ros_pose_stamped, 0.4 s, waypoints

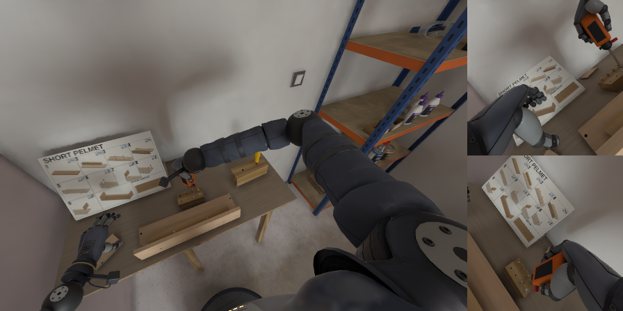R 573 -19 1043, 4 -2 -100, 93 36 3, 35, tips 3 20 123, 21 68 125, 5 73 126, -12 76 122, -27 69 109. L 507 260 971, 57 -19 -80, -78 19 -60, 76, tips 15 -1 124, 21 -92 125, 4 -92 125, -13 -93 121, -27 -92 108. Base. Camera 122 -33 1602, 63 -28 -72, -41 -91 0
right_pose: {position: {x: 0.5732, y: -0.0190, z: 1.0430}, orientation: {x: 0.564, y: 0.825, z: 0.005, w: 0.023}}
right_gripper: {position: 0.0354}
right_thumb: {thumb_x: 0.0031, thumb_y: 0.0205, thumb_z: 0.1229}
right_index: {index_x: 0.0208, index_y: 0.0685, index_z: 0.1249}
right_middle: {middle_x: 0.0047, middle_y: 0.0732, middle_z: 0.1255}
right_ring: {ring_x: -0.0122, ring_y: 0.0762, ring_z: 0.1215}
right_little: {little_x: -0.0271, little_y: 0.0691, little_z: 0.1093}
left_pose: {position: {x: 0.5069, y: 0.2599, z: 0.9710}, orientation: {x: -0.579, y: 0.751, z: -0.262, w: 0.180}}
left_gripper: {position: 0.0760}
left_thumb: {thumb_x: 0.0149, thumb_y: -0.0010, thumb_z: 0.1241}
left_index: {index_x: 0.0211, index_y: -0.0921, index_z: 0.1252}
left_middle: {middle_x: 0.0045, middle_y: -0.0918, middle_z: 0.1249}
left_ring: {ring_x: -0.0129, ring_y: -0.0927, ring_z: 0.1211}
left_little: {little_x: -0.0271, little_y: -0.0923, little_z: 0.1081}
base: {forward: 0.0000, left: 0.0000, turn_left: 0.000}

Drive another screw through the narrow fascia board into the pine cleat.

right_pose: {position: {x: 0.5742, y: -0.0180, z: 1.0391}, orientation: {x: 0.636, y: 0.772, z: 0.005, w: 0.022}}
right_gripper: {position: 0.0205}
right_thumb: {thumb_x: 0.0076, thumb_y: 0.0518, thumb_z: 0.1141}
right_index: {index_x: 0.0199, index_y: 0.0554, index_z: 0.1209}
right_middle: {middle_x: 0.0052, middle_y: 0.0616, middle_z: 0.1216}
right_ring: {ring_x: -0.0106, ring_y: 0.0708, ring_z: 0.1207}
right_little: {little_x: -0.0271, little_y: 0.0699, little_z: 0.1093}
left_pose: {position: {x: 0.5078, y: 0.2600, z: 0.9710}, orientation: {x: -0.580, y: 0.751, z: -0.262, w: 0.178}}
left_thumb: {thumb_x: 0.0150, thumb_y: -0.0010, thumb_z: 0.1241}
left_index: {index_x: 0.0212, index_y: -0.0922, index_z: 0.1252}
left_middle: {middle_x: 0.0045, middle_y: -0.0920, middle_z: 0.1249}
left_little: {little_x: -0.0274, little_y: -0.0943, little_z: 0.1080}
base: {forward: -0.0001, left: 0.0000, turn_left: 0.001}
